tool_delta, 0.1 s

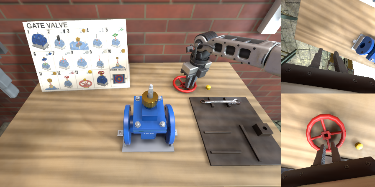R 228 444 449, 0 100 0, 90 0 43, 17. L -284 202 182, 0 100 0, 99 0 17, 33. Base. Head 0 49. Camera 476, 0 75 66, 100 0 0

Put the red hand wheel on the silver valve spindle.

R501501515
